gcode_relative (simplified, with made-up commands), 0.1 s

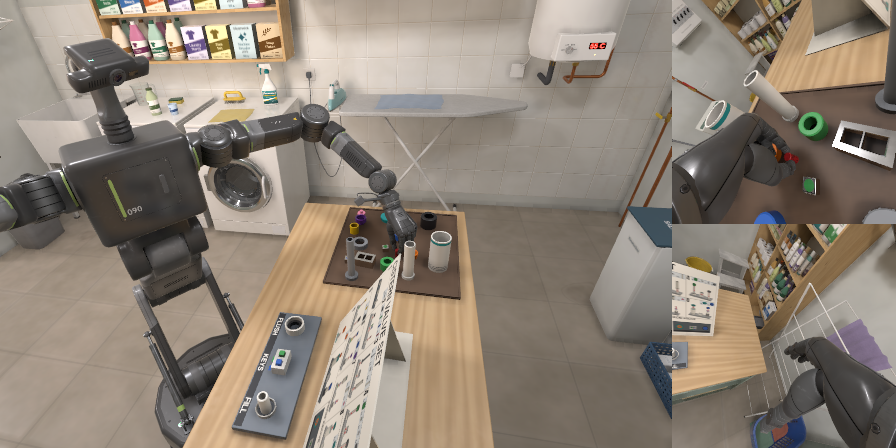R 543 -268 1319, 0 0 -100, 100 0 0, 96, tips 15 -12 123, 21 106 124, 4 106 125, -13 107 122, -28 104 102. L 402 596 887, 0 0 -100, -100 10 0, 4, tips 15 -32 125, 16 -59 126, 6 -43 74, -10 -40 66, -21 -39 60. Base. Camera 1071 -82 1654, -68 46 -57, 59 80 -6

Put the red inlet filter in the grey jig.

T2 G91 G1 X0.0 Y0.0 Z0.0 A0.0 B0.0 C0.0 S0.0
T2 M100 (thumb) 1.0 -4.2 -0.8
T2 M100 (index) 0.1 3.9 -0.6
T2 M100 (ring) 0.0 0.0 -1.1
